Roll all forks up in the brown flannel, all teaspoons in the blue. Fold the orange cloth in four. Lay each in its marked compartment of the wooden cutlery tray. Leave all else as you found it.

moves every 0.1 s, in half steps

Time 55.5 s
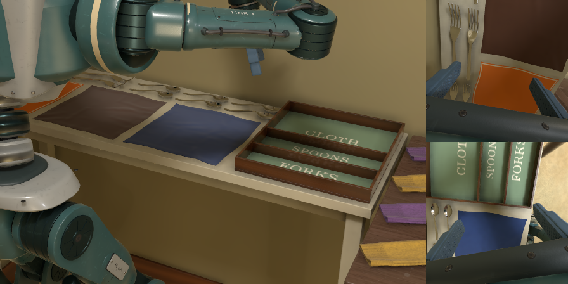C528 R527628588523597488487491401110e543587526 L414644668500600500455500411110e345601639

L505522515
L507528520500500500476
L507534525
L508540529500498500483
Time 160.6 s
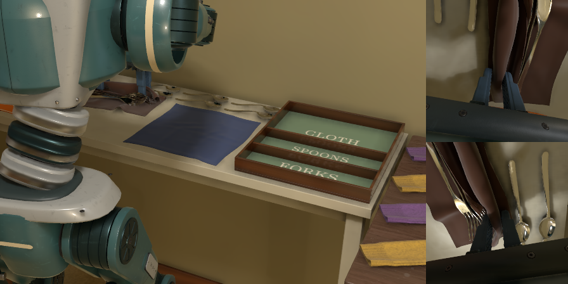C528 R455674657500600500544500590020e492605593 L426674668500600500456500410023e375609613

R497496497500498500511 L500498500500500500508
R499488497 L500490500
R499478497500500500500 L500482500
R498466499 L499470497
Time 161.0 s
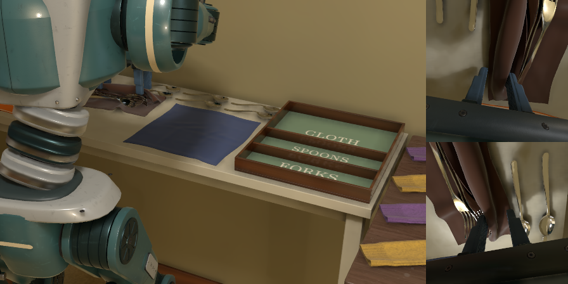C528 R454671656500600500543500590031e493604593 L426672668500600500456500410031e374608613

R498458499500500500503 L499462497500500500504
R499454497 L499456497
R499456497 L499458497
R499464497e509476504 L499462497e489480506
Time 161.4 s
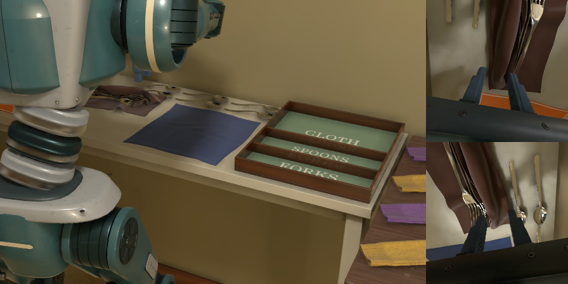C528 R454663656500600500543500590034e496601593 L425664667500600500456500410035e371605614

R498474495 L498472495e487480505
R496484490 L494482489e482492501
R491492481 L491488481
R486496471 L486492471
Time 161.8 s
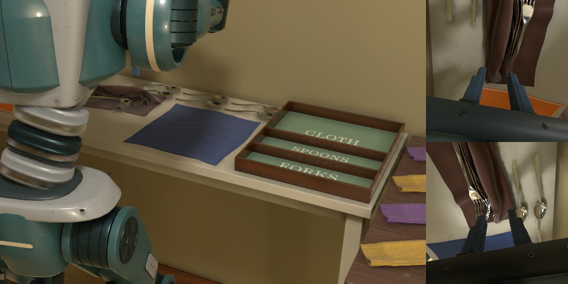C528 R453657653500600500543500590034e498598593 L424658664500600500456500410035e367603615

R483498463 L480494464
R481498462 L481494462
R482498465 L483496463
R486498471 L486498471
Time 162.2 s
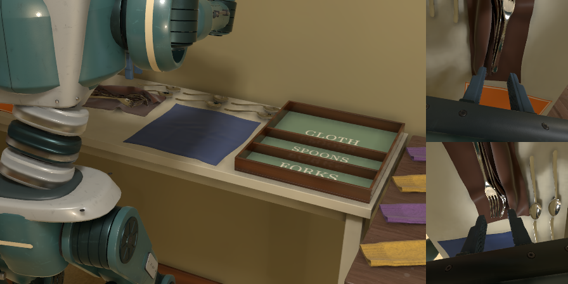C528 R449657645500600500543500590034e502600592 L420657656500600500456500410035e358605613

R491498479 L489498480
R496500490 L496498490
hold
hold
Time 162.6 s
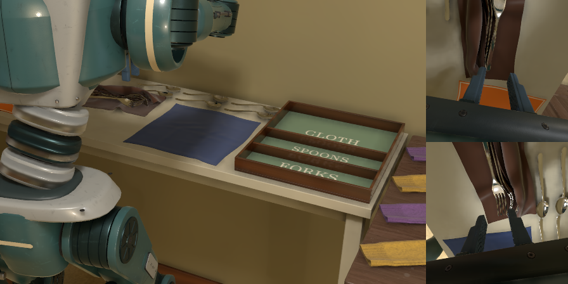C528 R448657642500600500543500590034e503600592 L419656654500600500456500410035e356605613

hold
R500506496500500500497 L497506497500500500497
R501514492 L494514493
R504524484 L489524489500500500497
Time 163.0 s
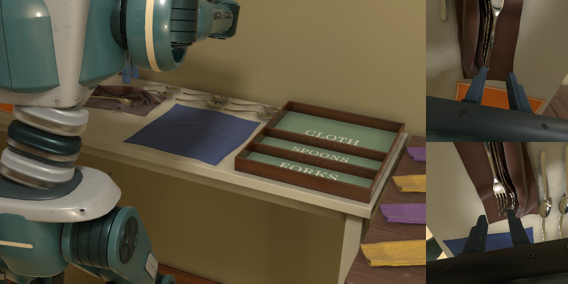C528 R448659641500600500543500590031e504601591 L418659653500600500456500410029e355606612

R504530480500500500497 L486530486
R505534478 L487536484500500500497
R504536480500500500497 L488538487
R503536486 L491534490500500500497
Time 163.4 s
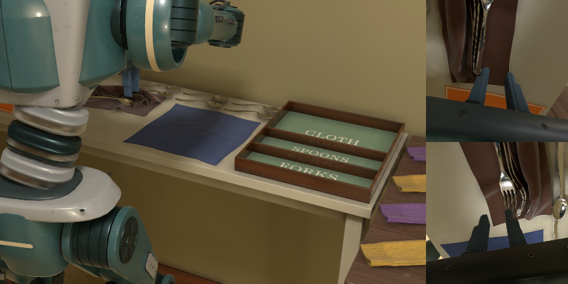C528 R449666637500600500543500590025e507605589 L415666650500600500456500410023e352610610

R503532493500500500497 L495532491
R500532494 L498532495500500500497
R500534496500500500497 L497534497
R501532498 L499532497500500500497
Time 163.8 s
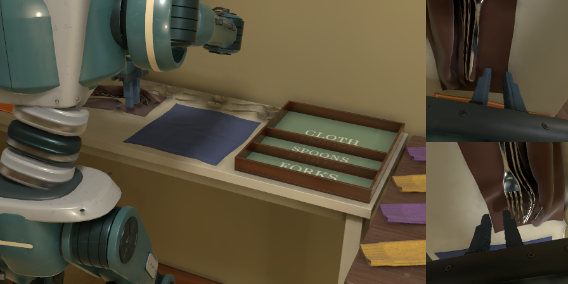C528 R449674635500600500544500590019e506609588 L415674649500600500456500410017e351613608

R501528498500500500497 L501528498
R501522498 L501520498500500500497
R501516498500500500497 L500514500
R498508499 L498508499500500500497
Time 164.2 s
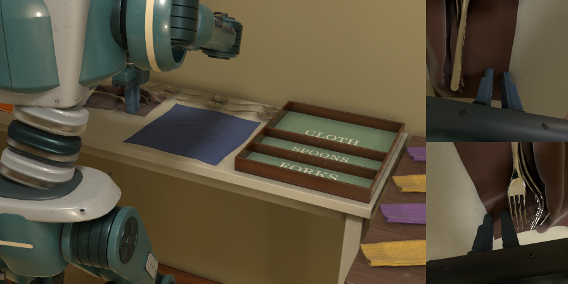C528 R449678635500600500544500590013e506611587 L415677648500600500456500410011e352615608

R498502499500500500497
L498504499500500500497
R500504500500500500497
L500504500500500500497
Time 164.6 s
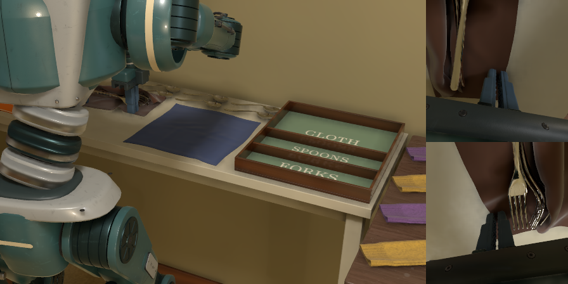C528 R449678635500600500544500590005e506611587 L415677648500600500456500410002e351615607

R502502501500500500497
R500502500 L498504499
R499504497 L497504497
R497504490 L495504491
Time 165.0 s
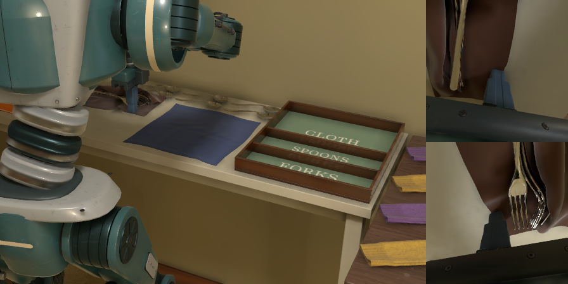C528 R449678635500600500544500590000e506611587 L415677648500600500456501410000e351615607

R493504484e507498499 L493504486
R492502482 L492504484
R491502479 L491504481
R491504475 L488504478e482496497
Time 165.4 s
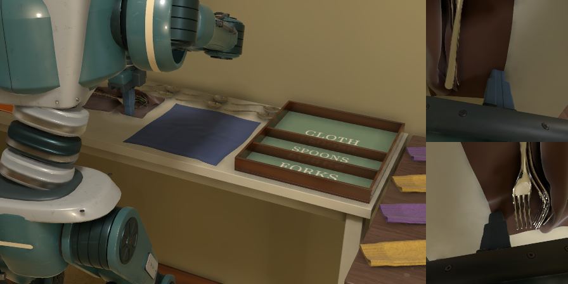C528 R447678631500600500544500590000e507611587 L413677644500600501456501410000e348616606

R487504473 L486504475
R486502471 L486504475
R487502469 L487504473
R487502469 L485504472
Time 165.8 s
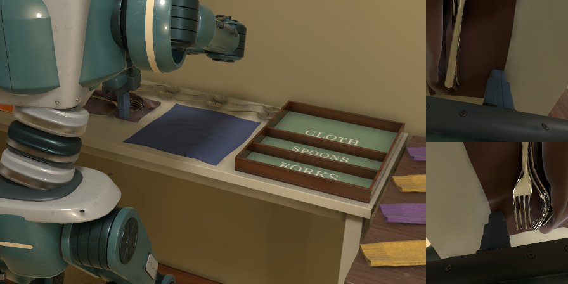C528 R444678625500600500544500590000e508612586 L411677639500600501456501410000e344615605

R485502468 L484504470
R486502466 L484504470
R486502466 L486504471
R485502468 L485502472
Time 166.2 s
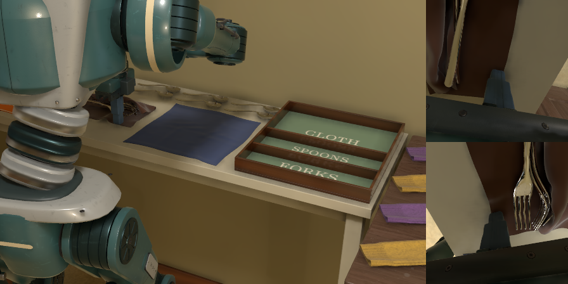C528 R441678618500600500544500590000e508614585 L408677633500600501456501410000e339616603

R486502471 L485502472
R488502471 L487502473
R488502471 L488502476
R488502476 L489502478
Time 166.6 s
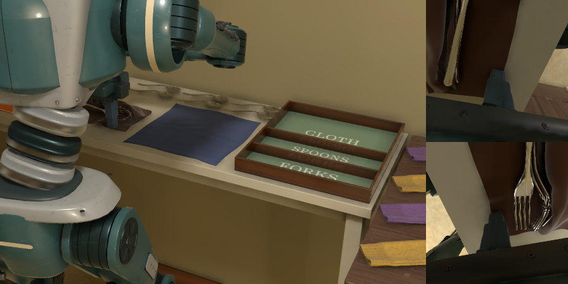C528 R439678612500600500544500590000e508615584 L405678628500600501456501410000e335616601

R489502478e500498500 L491502481
R492502482 L492502484
R493502484 L495502487
R496502490 L495502491
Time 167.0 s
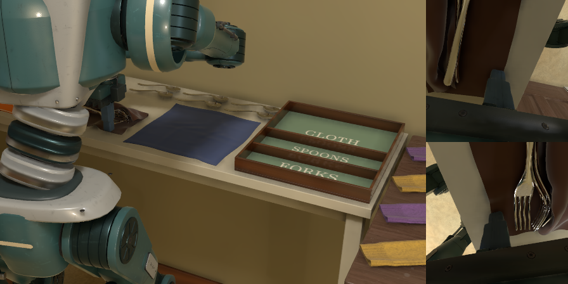C528 R437678608500600500544500590000e508615584 L404678625500600501456501410000e333616599

R496502494
L499502497
R499502497
hold
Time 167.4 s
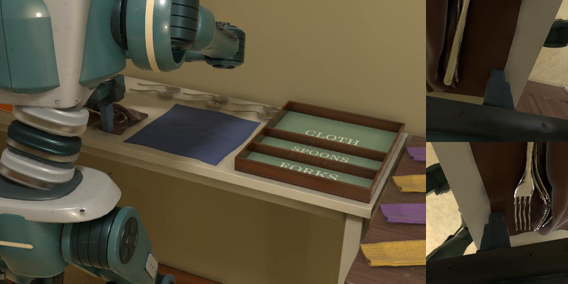C528 R437678607500600500544500590000e508615584 L403678624500600501456501410000e333616599

hold
hold
R500492500500500500508 L500492500500500500508
R499478502500500500511 L500480500500500500511
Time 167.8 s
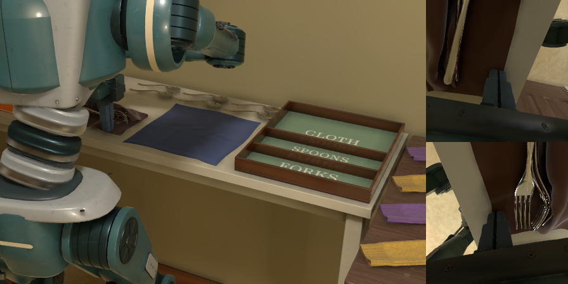C528 R437677607500600500544500590002e508615584 L403677624500600500456500410001e332615599

R498462504 L501464503
R500454506500500500504 L501454503500500500505
R499454508 L503454503
R500462506500500500505 L503460503500500500505
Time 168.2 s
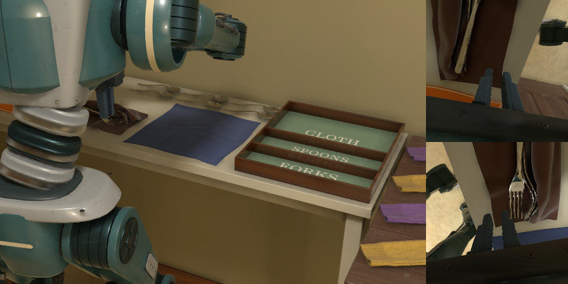C528 R436667609500600500543500590019e508611586 L404667624500600501456501410019e332612600

R500472511 L506470507
R504480517500500500505 L507480514499500502505
R506482526 L512484522
R510484534500500500505 L517484527500500500505
